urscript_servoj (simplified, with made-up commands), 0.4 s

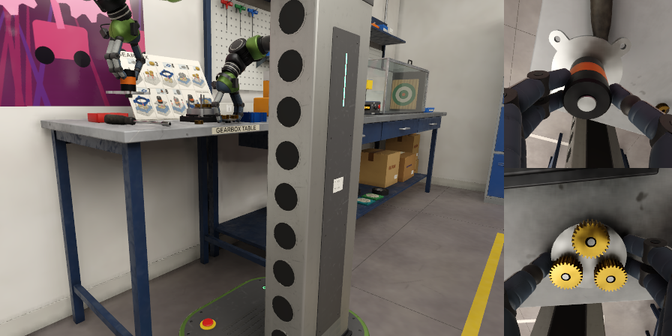R joints -15 -21 98 41 -71 92, 300 -93 868, 0 0 -100, 2 -100 0, 61, tips 0 -39 145, 12 39 146, -12 38 147. L joints 15 -15 115 40 -97 98, 375 225 996, 0 0 -100, 28 -96 0, 33, tips 0 26 145, 12 -23 146, -12 -25 146. Torso joints 827. Base. Camera -521 670 918, 67 -72 -20, -73 -68 1
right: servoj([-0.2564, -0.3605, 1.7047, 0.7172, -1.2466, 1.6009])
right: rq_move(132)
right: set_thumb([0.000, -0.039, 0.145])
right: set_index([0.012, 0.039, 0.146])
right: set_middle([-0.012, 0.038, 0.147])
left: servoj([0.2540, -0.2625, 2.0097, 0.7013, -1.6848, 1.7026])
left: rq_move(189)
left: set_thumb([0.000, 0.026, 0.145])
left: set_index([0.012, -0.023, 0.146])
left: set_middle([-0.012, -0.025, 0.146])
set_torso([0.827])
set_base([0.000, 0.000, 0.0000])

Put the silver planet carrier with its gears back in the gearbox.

right: servoj([-0.2581, -0.3754, 1.7728, 0.7064, -1.2851, 1.6384])
right: rq_move(163)
right: set_thumb([0.000, -0.021, 0.142])
right: set_index([0.012, 0.024, 0.144])
right: set_middle([-0.012, 0.023, 0.145])
left: servoj([0.2541, -0.2630, 2.0138, 0.7016, -1.6874, 1.7047])
left: rq_move(219)
left: set_thumb([0.000, -0.002, 0.133])
left: set_index([0.012, -0.002, 0.138])
left: set_middle([-0.012, -0.001, 0.137])
